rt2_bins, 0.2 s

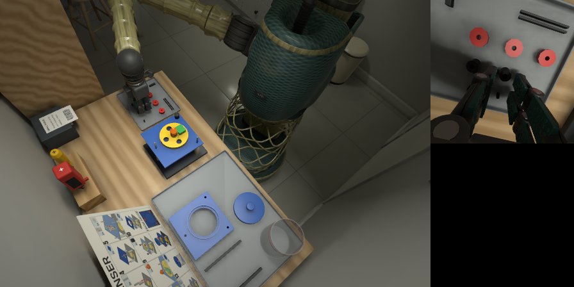R 563 -352 43, -1 0 -100, 27 96 0, 28. Camera 916 192 879, -42 -22 -88, -60 80 9

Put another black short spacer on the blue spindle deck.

0 128 129 122 128 128 128 192
